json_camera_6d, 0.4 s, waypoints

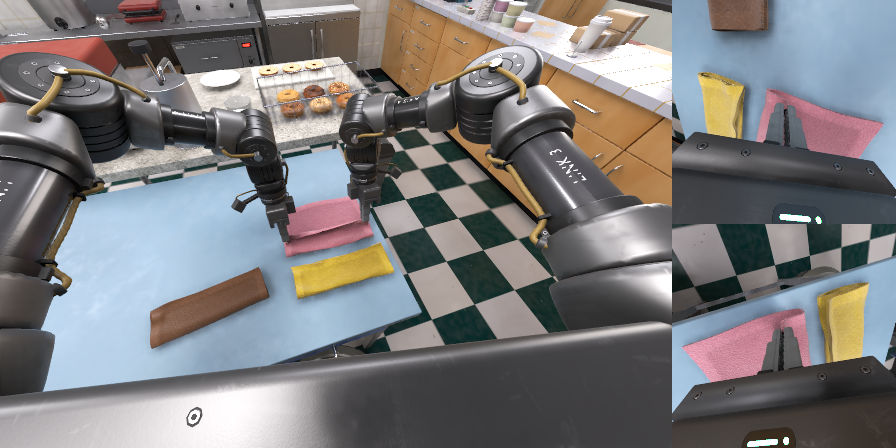R 86 -22 671, 9 79 61, 27 57 -77, 3. L -144 34 631, 8 80 60, -27 -56 78, 4. Base. Head -6 54. Camera 1423, 0 -58 -81
{"right": {"position": [0.086, -0.022, 0.671], "rotation": [0.957, -0.238, 0.164, 0.274, 0.570, -0.775], "gripper": 0.003}, "left": {"position": [-0.144, 0.034, 0.631], "rotation": [-0.960, 0.226, -0.167, -0.269, -0.562, 0.782], "gripper": 0.004}, "base": [0.000, 0.000, 0.000], "head": [-0.099, 0.948]}

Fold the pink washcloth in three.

{"right": {"position": [0.082, -0.019, 0.695], "rotation": [0.957, -0.240, 0.162, 0.270, 0.541, -0.797], "gripper": 0.000}, "left": {"position": [-0.146, 0.037, 0.654], "rotation": [-0.960, 0.226, -0.164, -0.263, -0.534, 0.804], "gripper": 0.004}, "base": [0.000, 0.000, 0.000], "head": [-0.100, 0.947]}
